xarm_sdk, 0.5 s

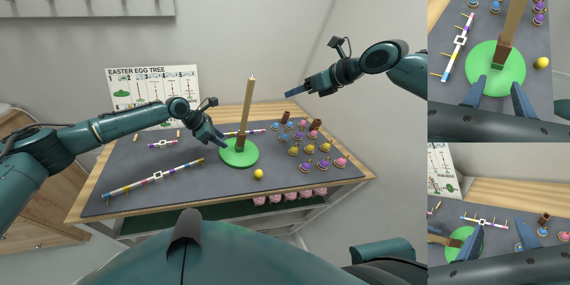R 550 -363 1116, 68 32 -66, 43 -90 0, 56. L 495 -100 967, 1 -68 -73, -100 -2 0, 44. Base. Camera 110 -12 1339, 71 -10 -70, -14 -99 0
right.set_servo_cartesian([550.2, -363.2, 1116.2, 179.9, -48.5, 25.3])
right.set_gripper_position(429)
left.set_servo_cartesian([495.2, -100.3, 967.2, 179.8, -43.2, -88.9])
left.set_gripper_position(343)
base.move(0.0, 0.0, 0.0)

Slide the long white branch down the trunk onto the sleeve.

right.set_servo_cartesian([550.1, -363.1, 1116.3, 179.9, -48.4, 25.3])
left.set_servo_cartesian([459.6, 22.0, 953.2, 178.8, -35.8, -82.1])
base.move(0.0, -0.1, 0.0)
